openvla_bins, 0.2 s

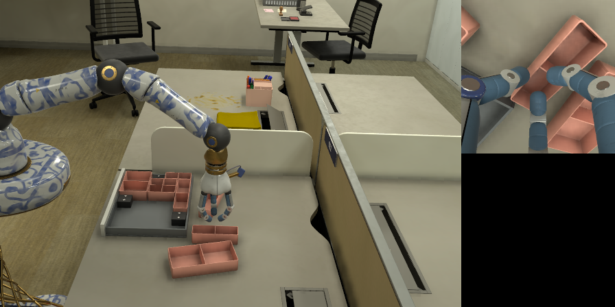R -46 179 1498, -4 89 46, 13 46 -88, 21, tips 0 -18 147, 16 9 147, -16 9 147. Base. Camera 1664, 4 -89 -45

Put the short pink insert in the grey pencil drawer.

129 132 129 128 144 137 37 128 128 128 128 128 128 128 128 128 128 128 128
